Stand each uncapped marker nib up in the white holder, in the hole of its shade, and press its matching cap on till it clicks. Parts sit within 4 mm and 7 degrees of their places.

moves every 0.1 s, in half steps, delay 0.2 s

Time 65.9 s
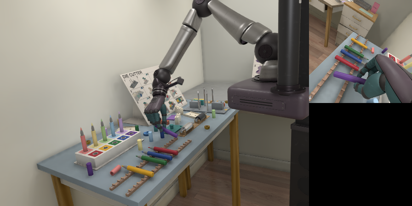C515 R492587481510599487444494417004t515533624i516559626m507544565r490541558l479541552e553469519

R466476515526498540500
R466476515525498539500
R466476515525498539500r500502499
R466478515527498537500
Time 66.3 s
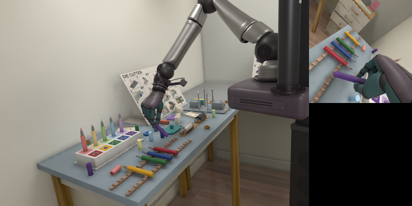C515 R485583484487599502446495416004t515533624i516559626m507545563r490542557l478542551e559466520

R466478515526500540500
R466478515526500540500
R467478516526500540500
R466478517526498540500
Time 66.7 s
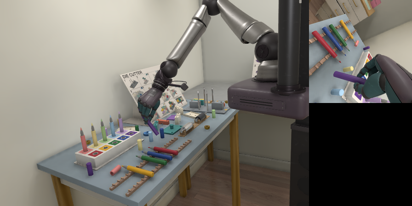C515 R478579488465592517448496415004t515533624i516559626m507545562r490543556l478542551e565468526

R464478516525498539500
R463478517525498539500e524580554
R463480517525498539500e520588552
R461488518524500537500
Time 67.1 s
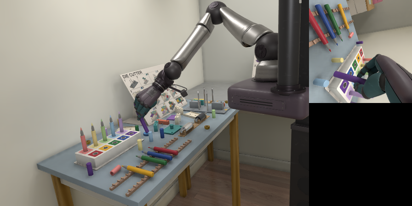C515 R471575491446578530449498414004t515533624i516559626m507545562r490543556l478542551e570477535

R459498522523500535500
R461508521518500529500
R467514519514500522500
R478510511
